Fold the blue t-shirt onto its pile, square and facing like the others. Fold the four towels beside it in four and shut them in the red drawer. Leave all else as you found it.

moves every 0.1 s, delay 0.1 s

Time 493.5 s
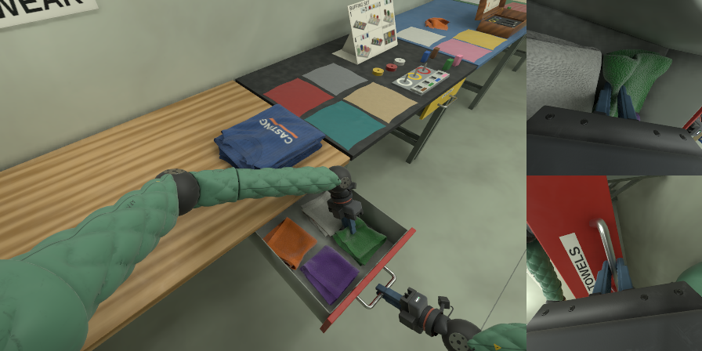C548 R584702313443547568530588464012e689580243 L576705363533586461555449434013e442624345 E500548

L501500496499500499500
hold
hold
L499499499
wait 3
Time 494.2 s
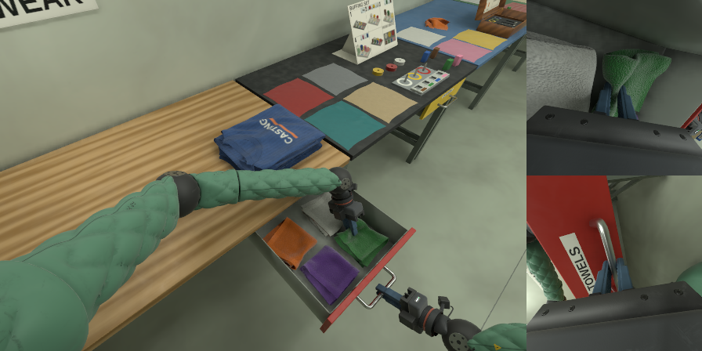C548 R584702313443547568530588464012e689580243 L577705361534585460554447435013e442626344 E500548

L499499500500500500509
L498498500
L498498500501500501510
L498498501501500501504
L498497501501500501504
L497497501501500501500
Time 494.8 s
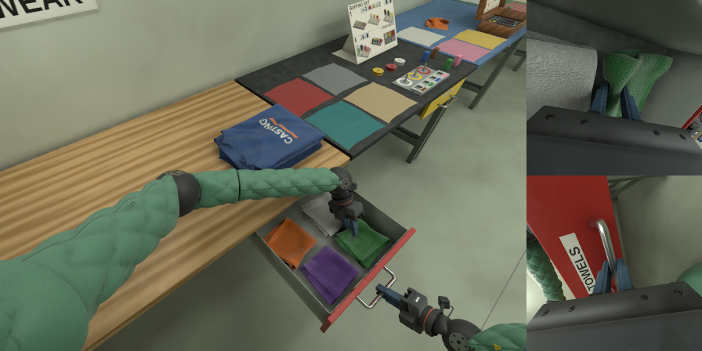C548 R584702313443547568530588464012e689580243 L577705362533586460555448434022e442625344 E500548

L498497501501500501510
L498497500
L498496501501500500500
L495494505503500502500
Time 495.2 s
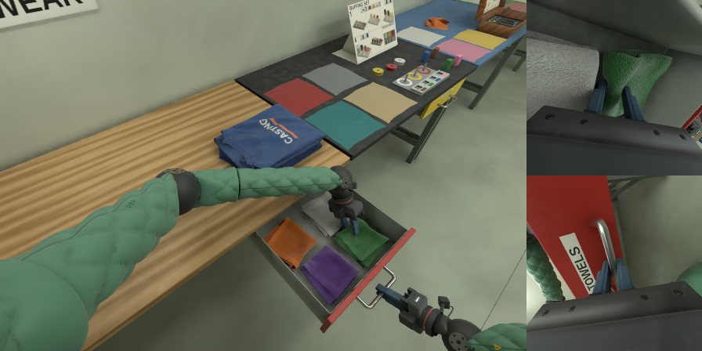C548 R584702313443547568530588464012e689580243 L576704362532586461555450434030e442624345 E500548

L492489509505500504503
L490484510508500506500e503478514
L489479510510500508500
L492474507511500509500
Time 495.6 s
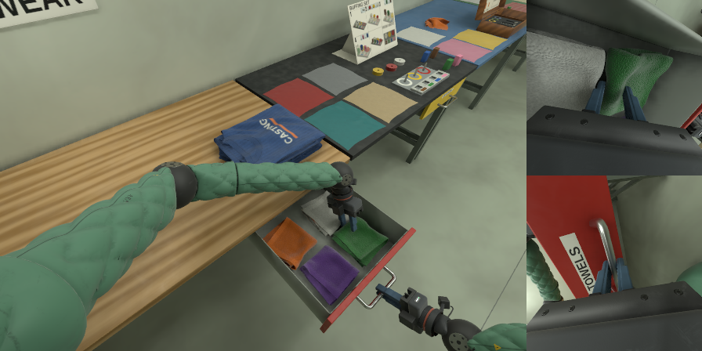C548 R584702313443547568530588464012e689580242 L573701365528590467558457431033e441619348 E500548

L494473504511500510504
L496471502511501509500
L496470500509501508500
L496470497507500506500
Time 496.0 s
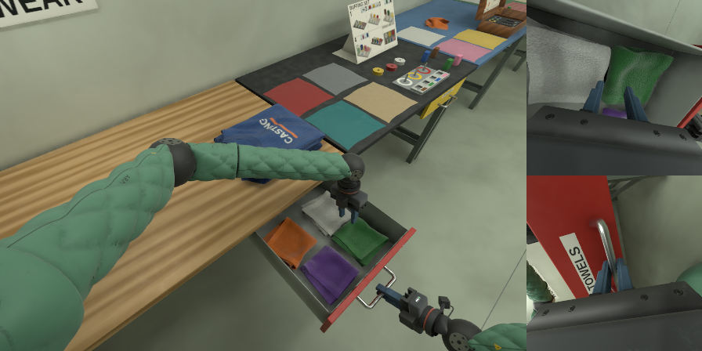C548 R584702313443547568530588464012e689580242 L571691368515597482562476425037e442606354 E500548

L495470496506500506504e507476509
L494468495506500505500e506475509
L493466494506500505500e505474509
L492467491505500505500
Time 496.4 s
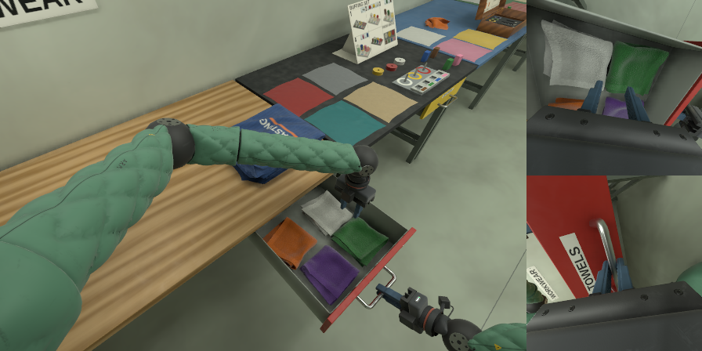C548 R584702313443547568530588464012e689580242 L569678367507599491563489423041e442596358 E500548

L491465490505500504503
L490465489504500503500
L490464489503500502500
L493470490
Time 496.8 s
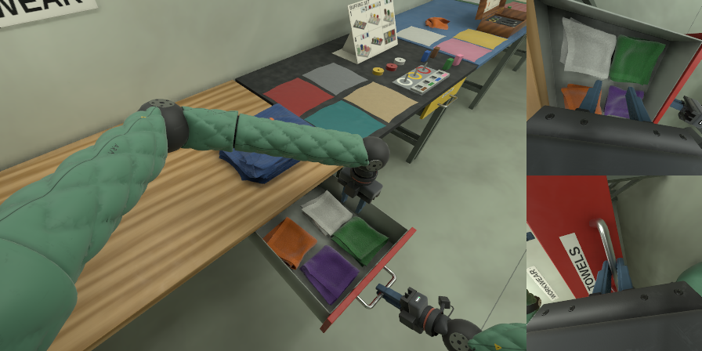C548 R584702313443547568530588464012e689580242 L566665363502600499564498423044e440586362 E500548

L494479491500500501500e501487503
L496489495500500501500e503494501
Le505499500
hold
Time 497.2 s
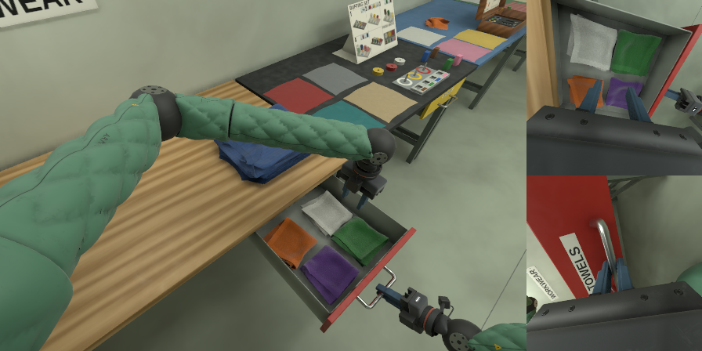C548 R584702313443547568530588464012e689580242 L564656360500600500564500423044e439580363 E500548

hold
L489496497500500500503
L477494494500500500506
L464492491
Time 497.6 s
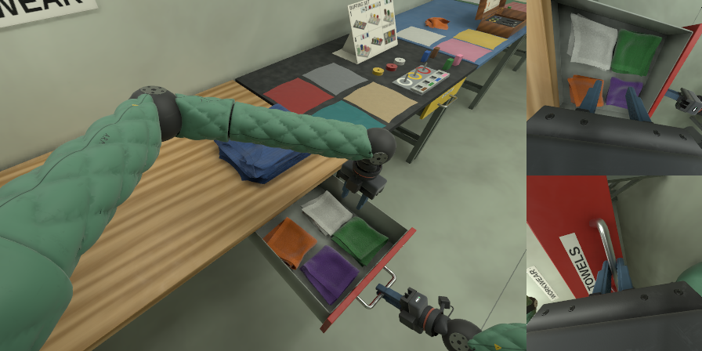C548 R584702313443547568530588464012e689580242 L562656360500600500564500423046e437580363 E500548

L456491489500500500503
L453490489e459494498
L453490489500500500503e459492497
L454490489e459493495
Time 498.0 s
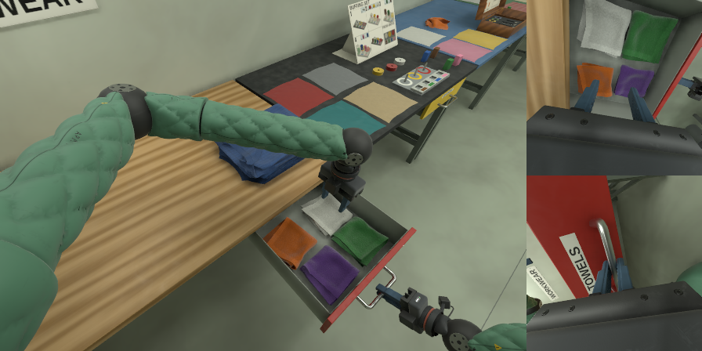C548 R584702313443547568530588464012e689580242 L546653356500600500564500423053e421578363 E500548

L453491489500500500503e458494493
L452491489e458492492
L455491489
L463492491
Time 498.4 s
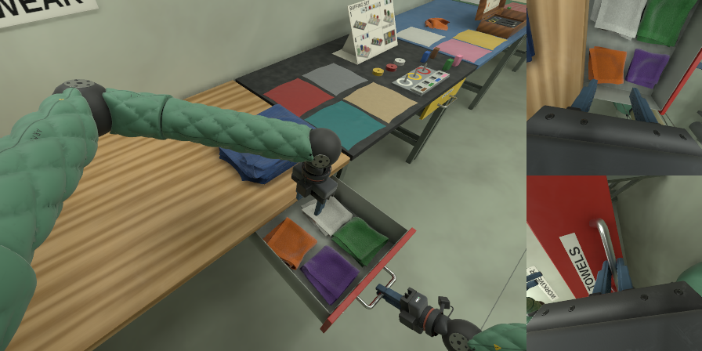C548 R584702313443547568530588464012e689580242 L527649352500600501564500423059e403575360 E500548

L474493494
L486497496
hold
L499499499
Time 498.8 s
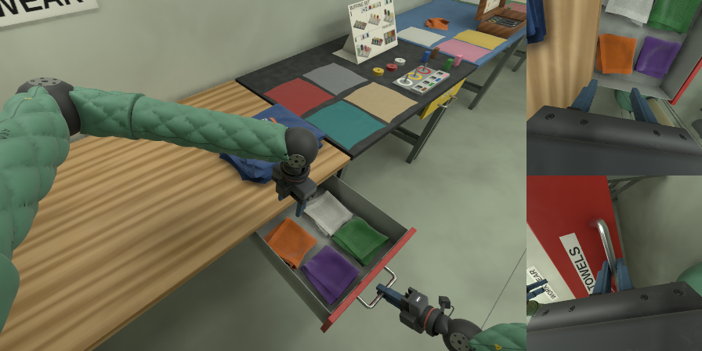C548 R585702313443547568530588464012e690580243 L516647350500600501564500423059e392573357 E500548

hold
R499500500 L498498499500500500503
R497500503 L493495500
R493500507 L486492501500500500507
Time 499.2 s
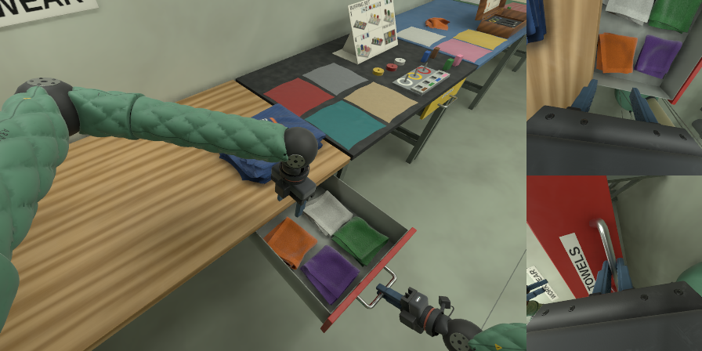C548 R584702313443547568530588464012e689580242 L516647350500600500564500423059e391573357 E500548

R488500513 L477488502
R485500517 L471486502500500500503
R484500519 L468485502
R484500519 L468485502500500500504e474487489
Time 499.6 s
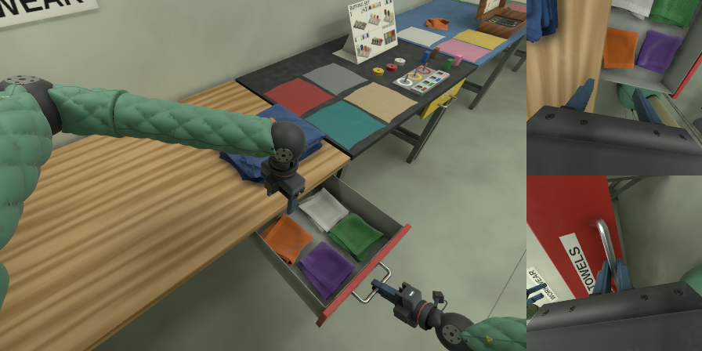C548 R581702317444547568530588464012e688583245 L508643351500600500564500423069e383570354 E500548

R484500519 L469485501
R484500519 L469485501500500500503
R484500518 L469487500
R484500518 L469487501500500500504
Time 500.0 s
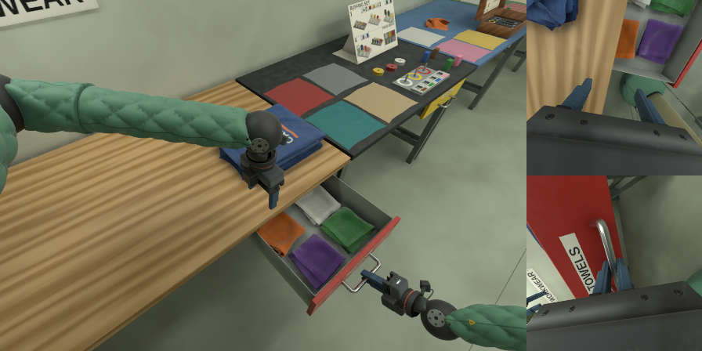C548 R575702325444547568530588464012e687588248 L496637352500600500564500423076e371565349 E500548

R484500519e493513517 L468488501
R483500520 L467489501500500500503
R483500519 L467489500
R484500518 L469490499499500501503e474492482
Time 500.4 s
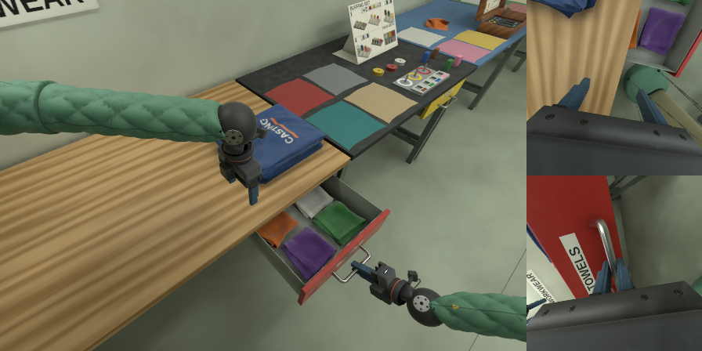C548 R569702332444547568530588464012e685593254 L483633353500600501564500423083e358562341 E500548

R485500518 L468490499e475491481
R484500518 L467490499500500500503e474491478
R484500518 L467491499
R484500518 L466491499500500500503
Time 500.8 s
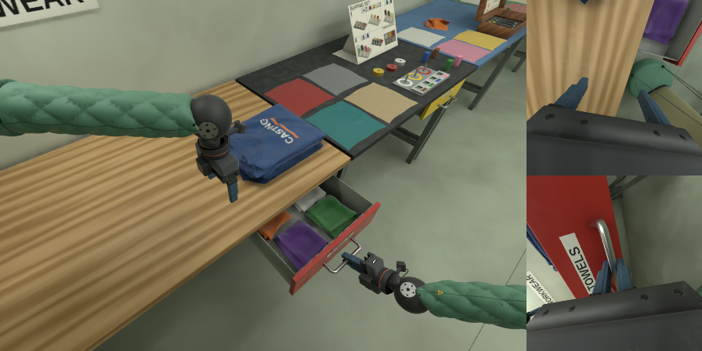C548 R564702339444547568530588464012e682597259 L470629353500600500564500423089e347558332 E500548

R484500518 L467492499
R484500518 L467492498
R483500519 L466492498
R484500519 L467492498500500500506
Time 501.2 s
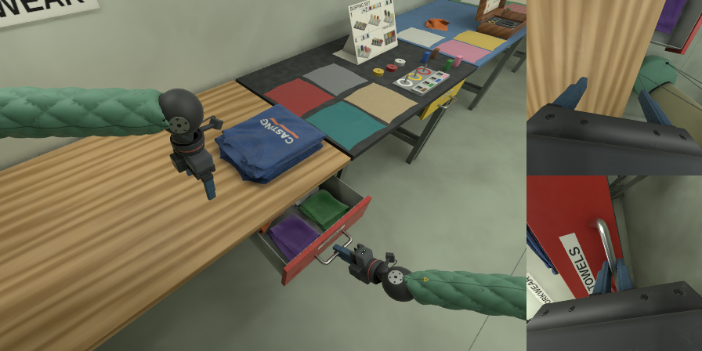C548 R558702346444547568530588464012e679601265 L457626353500600500564500423092e336556321 E500548

R483500519 L467492498e479494473
R483500520 L466493497500500500503e480493472
R482500521 L467493497
R482500522 L467494497500500500503
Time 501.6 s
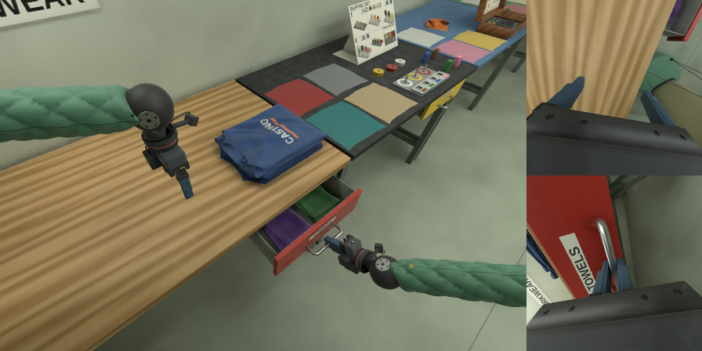C548 R552702354444547568530588464012e676605272 L443623352500600500564500423101e326553308 E500548

R480500523 L467493497
R479500525e483509528 L467494496500500501504
R478500525e482508530 L468494496
R479500525 L469495496
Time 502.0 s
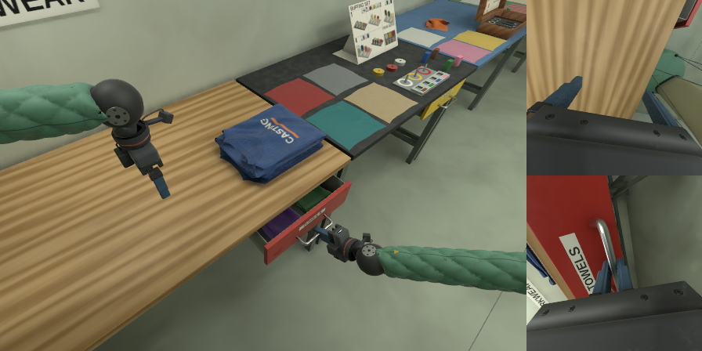C548 R544702364444547568530588464012e671608281 L430621351500600500563500423108e318552295 E500548

R482500521 L474496496
R487500515 L483496496
R493500509 L492497497
R496500505
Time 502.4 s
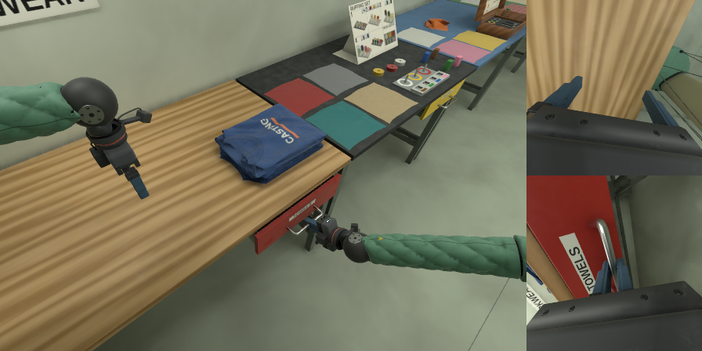C548 R537702372444547568530588464012e666610289 L419620350500600500563500423108e313552284 E500548

R497500504
R496500504
R496500505
R496500504
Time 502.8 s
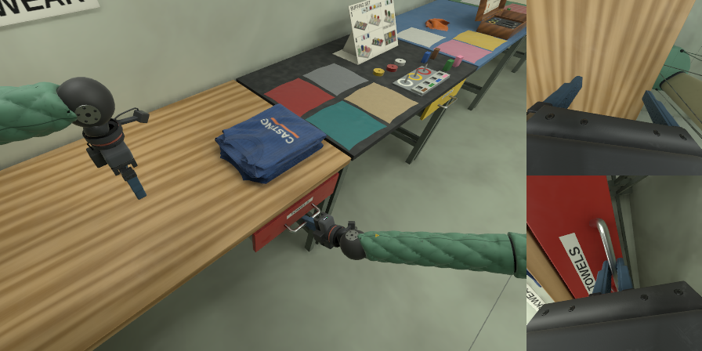C548 R535702374444547568530588464012e664611291 L419619350500600500563500423108e312552283 E500548

R496500504
R497500504
R497500503
hold
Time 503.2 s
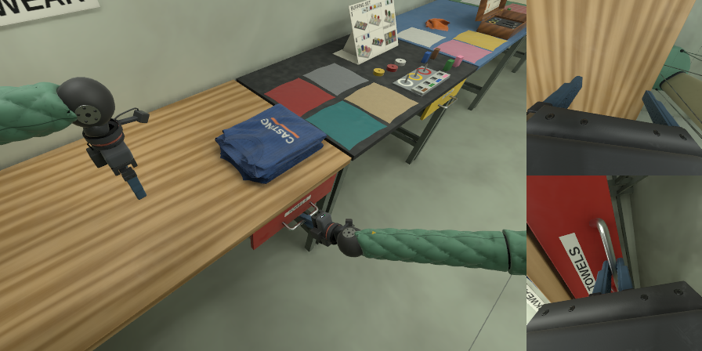C548 R534702376444547568530588464012e663611293 L419620350500600500563500423108e313552283 E500548

hold
R500500500
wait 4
L502499499
hold
